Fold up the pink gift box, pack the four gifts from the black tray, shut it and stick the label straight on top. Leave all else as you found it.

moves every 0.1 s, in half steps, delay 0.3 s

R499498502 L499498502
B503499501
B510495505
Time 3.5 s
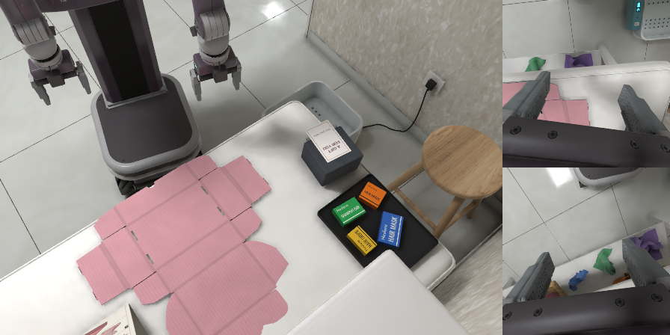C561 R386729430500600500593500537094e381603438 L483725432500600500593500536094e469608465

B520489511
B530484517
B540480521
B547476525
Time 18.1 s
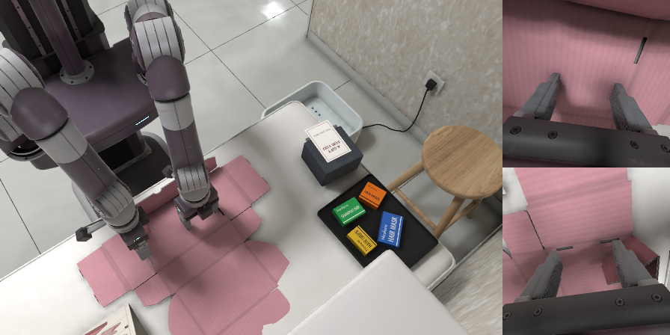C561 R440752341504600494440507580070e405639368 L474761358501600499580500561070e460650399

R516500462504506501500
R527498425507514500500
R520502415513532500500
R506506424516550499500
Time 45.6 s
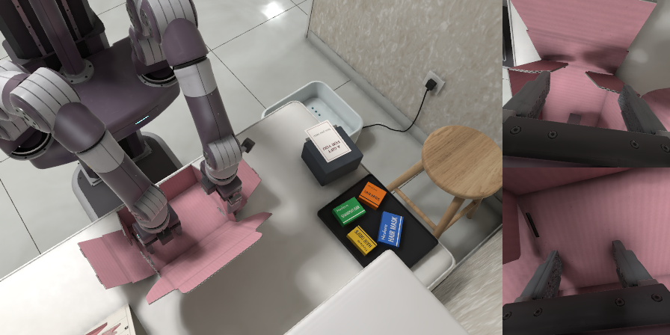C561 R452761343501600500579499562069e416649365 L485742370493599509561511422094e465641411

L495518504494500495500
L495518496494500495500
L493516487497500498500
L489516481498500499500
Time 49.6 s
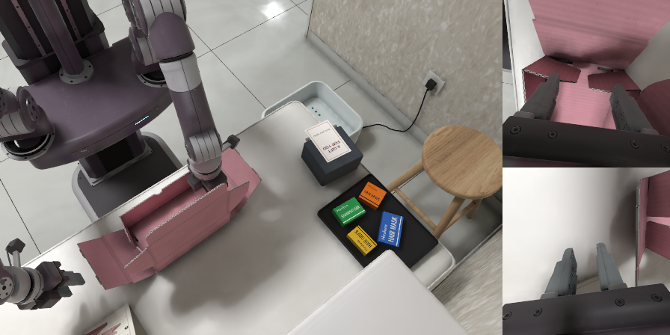C561 R409747312530592523572462558046e380645344 L480745368500600500562500421067e461639413

R551454539
R556462543
R560478546506500495500
R565496550513500487500
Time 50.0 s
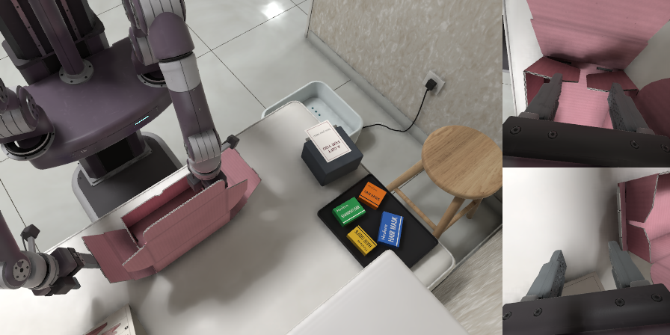C561 R418741319530593523573462558059e384640351 L480746368501600500562499421064e461639413

R565514550516500479500
R561526549517500478500
R553530543515500481500
R548532537510500487500
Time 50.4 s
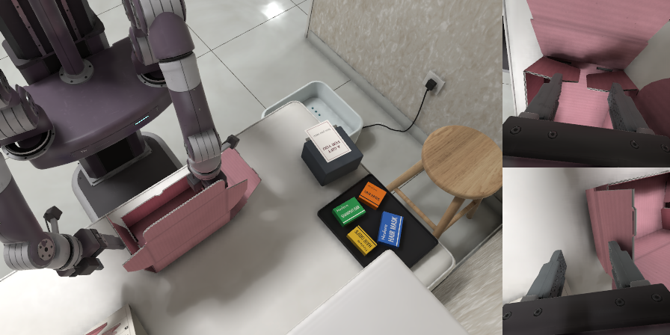C561 R431739330537588529569453555059e388639354 L480746368501600499562499421063e461639413

R543530533
R537532531 L500520507
R523542520495500506500
R508548506490500513500
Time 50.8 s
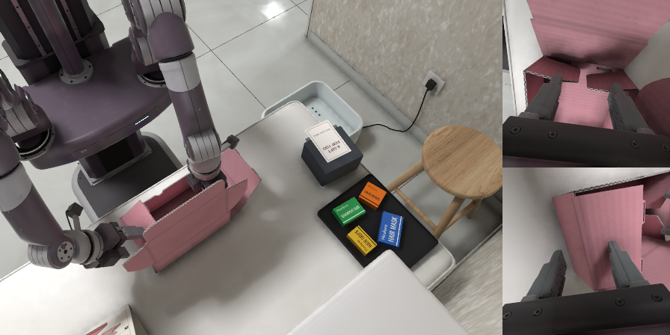C561 R441745337545582536564443551059e393644352 L480746368501600500562499421064e461639413

R495538496484500521500
R490524493479500527500
R489514491475500529500
R492512491475500529500
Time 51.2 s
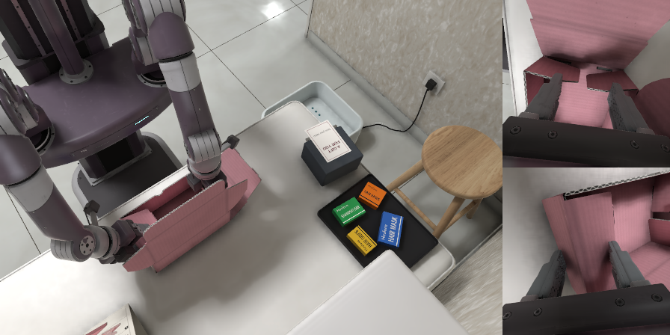C561 R443754339538588530569452554060e399647352 L480746368501600499562499421063e461639413

R492512491478500529500
R493510492478500529500
R495508494477500530500
R496508495478500529500
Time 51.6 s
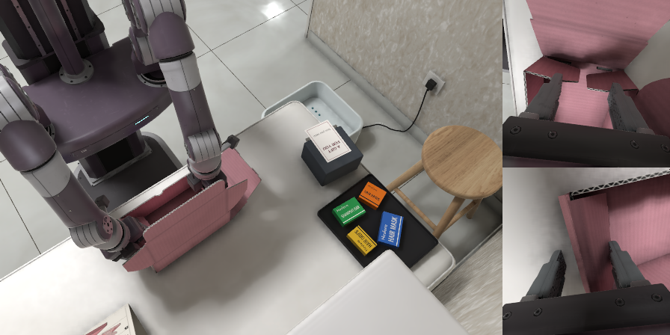C561 R441756338518597515576476560060e403645357 L480746368501600499562499421063e461639413

R497506498485500519500
R498502499
hold
R500500500500500500500
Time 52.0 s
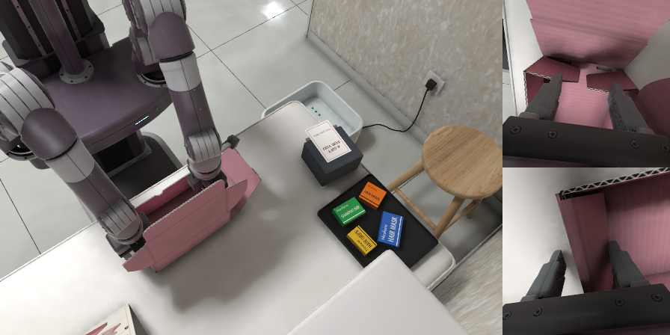C561 R440758337501600501579499562060e409645361 L480746368500600499561499421063e461639413

hold
R500500500500500500460
R500500500500500500460
R500500500500500500460
R495500496499500502468
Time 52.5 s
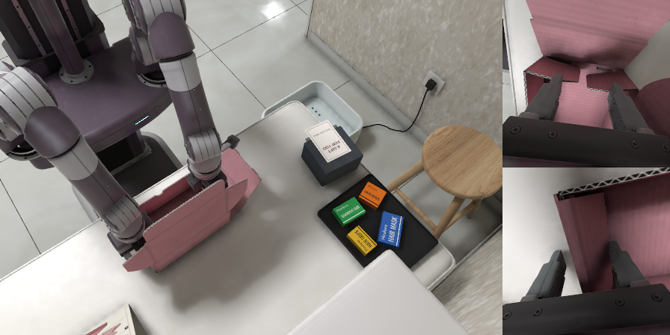C561 R440758337500600500578500562059e409645362 L480746368501600499561499421063e461639413

L498520506
hold
R502500501
hold
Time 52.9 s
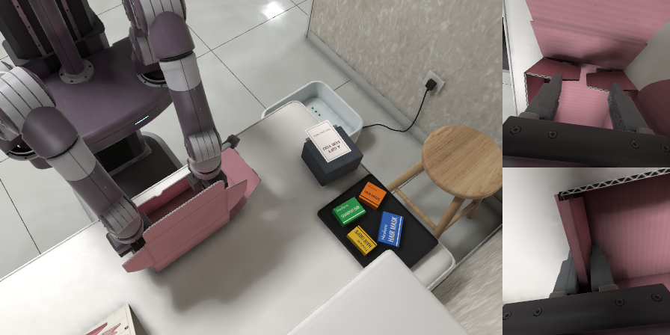C561 R440758336502600501578498562015e408645361 L480746368501600499561499421063e461639413

R502498501
hold
hold
hold
R502496501
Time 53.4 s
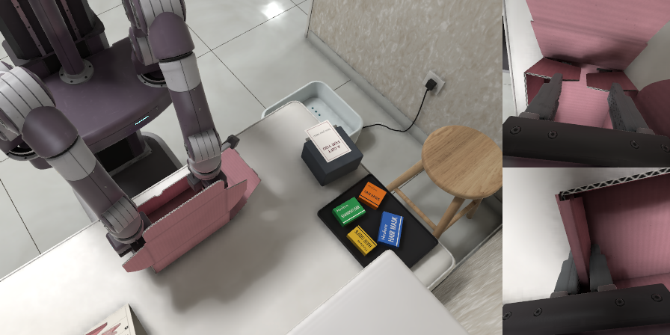C561 R440757336501600500578499562015e408644362 L481746368501600500561499421063e461639413

R502494501
hold
hold
hold
R503508502500500500496 L500494510499500502500
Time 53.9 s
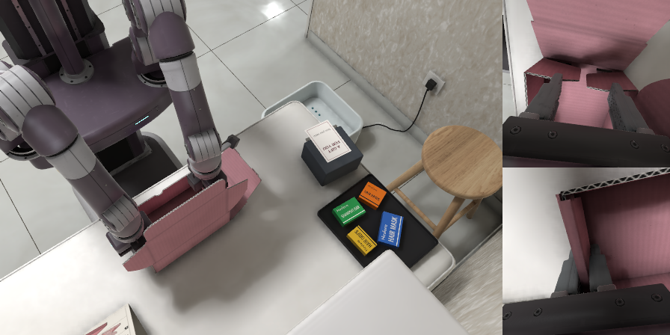C561 R440757336500600500578500562013e408644362 L481746368501600500562499421063e461639413

R503516502 L506472515496496499500
R502518504 L522460524496474499500
R502522504 L537464531499450504500
R502522504502500501505 L546470532501438508500
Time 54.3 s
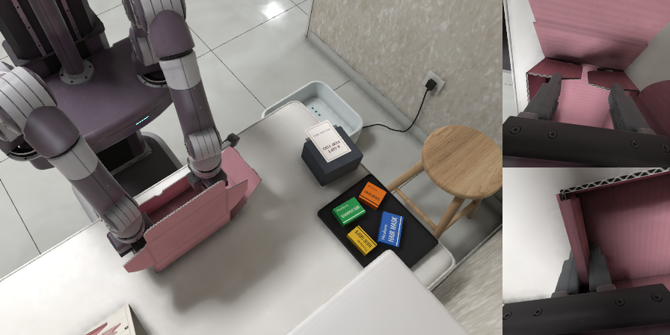C561 R440758336500600500578500562013e409645362 L481743370501600498562498422065e460637416

R500522503 L547470534501436508500
R500514503 L546470535501436506500
R500508503 L543472533501440506500
R500506503 L525482519502462504500
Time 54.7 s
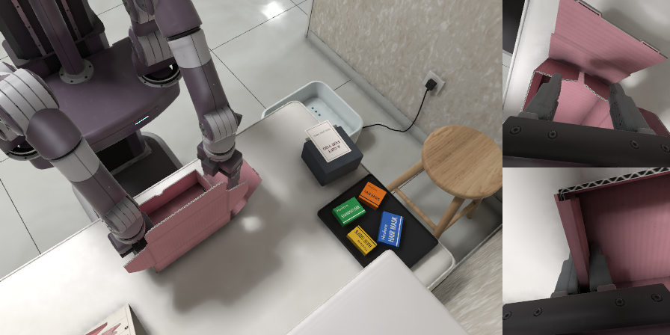C561 R440760336500600500578500562014e410646361 L490736376498600497588501453065e463634422

L510494507
hold
hold
hold
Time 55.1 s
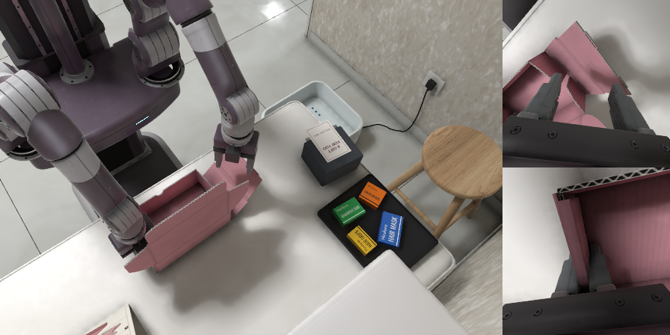C561 R440760336500600500578500562013e410646361 L496732381495600497598504480065e465633426

hold
L499498502
hold
hold
L499500502
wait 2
L524504521497474508465
L551508539496450515500
L563508546495440519500
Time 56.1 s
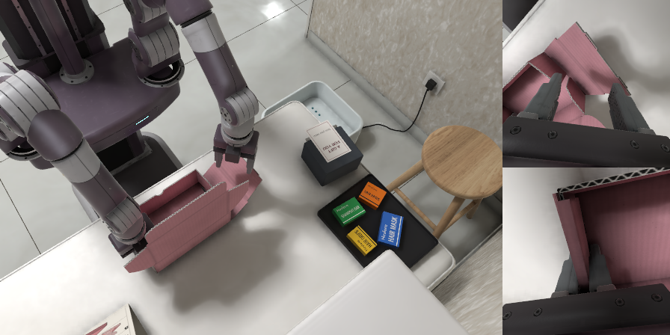C561 R440760336500600500578500562013e410646361 L496732381496600497598504480065e465633426

L559510545495440519500
L545524537496442522500
L529540528496444525500
L520550523496446528500
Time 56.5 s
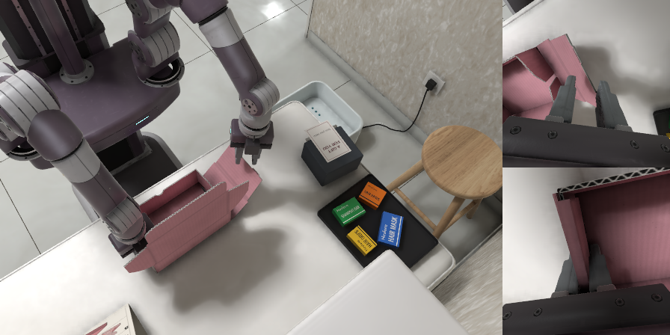C561 R440760336500600500578500562013e410646361 L506734388487599491598515514030e474635429

L515548519496450528500
L509530512498468519500
hold
hold
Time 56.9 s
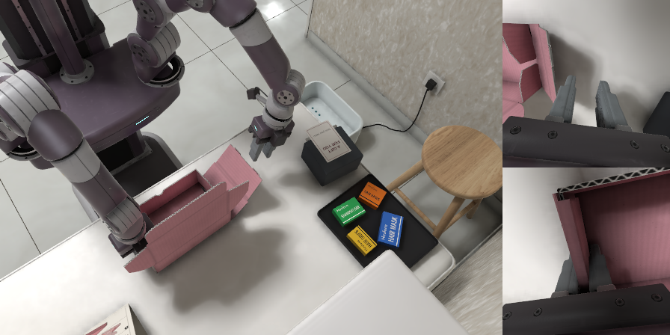C561 R440760336500600500578500562013e410646361 L512743394473594480580533551030e486642430

hold
hold
hold
L486506492500500500530
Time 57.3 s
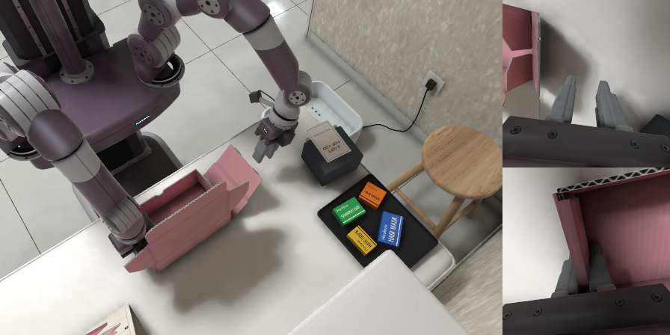C561 R440760336500600500578500562013e410646361 L513745395470593477572538558030e487643431

L475508481
L464486472
L456462466
L449456461
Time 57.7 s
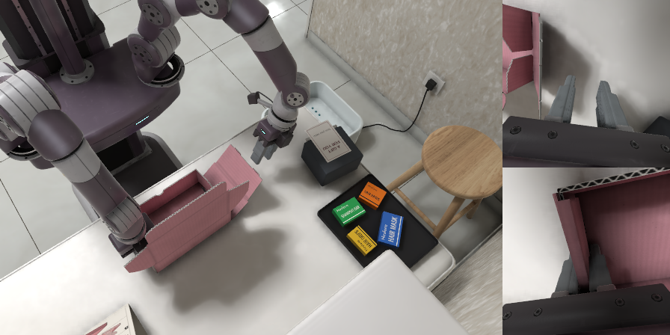C561 R440760336500600500578500562013e410646361 L510747393470593477572538558060e486643429

L446464459
L441480455495500506500
L437496451489500514500
L437514451483500519500
